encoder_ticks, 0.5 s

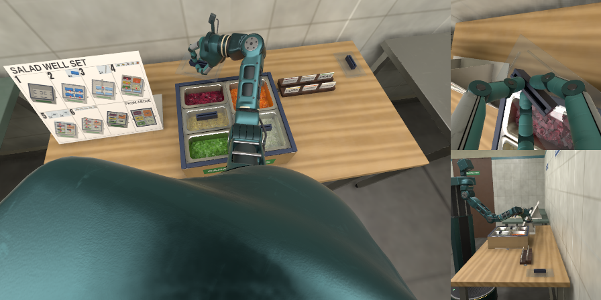R joints -23 42 74 74 -79 107, 541 402 201, 6 66 -75, 23 -73 -64, 11, tips 0 -11 150, 13 8 150, -13 8 151. Torso joints 644. Base. Camera 82 29 716, 35 20 -91, 49 -87 0
1787,2520,2890,2891,1147,3263,11,0,-11,150,13,8,150,-13,8,151,644,0,0,2048

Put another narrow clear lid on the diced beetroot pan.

1821,2526,2817,2994,921,3154,0,-1,-11,150,-7,5,141,9,2,137,644,0,0,2048
